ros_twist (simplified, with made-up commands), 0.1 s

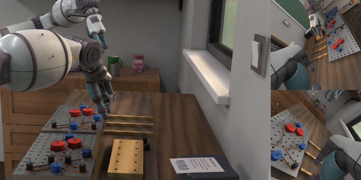R 687 -165 100, 27 3 -96, 16 98 8, 15, tips 21 33 153, 23 83 155, 9 54 93. L 623 257 213, 20 4 -98, -36 93 -4, 23, tips 24 -28 133, 25 -88 136, 9 -54 93. Camera 770 -1279 463, 1 97 -25, 100 0 4

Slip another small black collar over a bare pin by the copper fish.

right_twist: {linear: {x: 0.173, y: -0.124, z: -0.021}, angular: {x: -0.04, y: 0.08, z: 0.11}}
right_gripper: {position: 0.015}
right_thumb: {thumb_x: 0.000, thumb_y: 0.000, thumb_z: 0.000}
right_index: {index_x: 0.000, index_y: 0.000, index_z: 0.000}
right_middle: {middle_x: 0.000, middle_y: 0.000, middle_z: 0.000}
left_twist: {linear: {x: -0.001, y: 0.000, z: 0.000}, angular: {x: 0.00, y: 0.00, z: 0.00}}
left_gripper: {position: 0.023}
left_thumb: {thumb_x: 0.000, thumb_y: 0.000, thumb_z: 0.000}
left_index: {index_x: 0.000, index_y: 0.000, index_z: 0.000}
left_middle: {middle_x: 0.000, middle_y: 0.000, middle_z: 0.000}
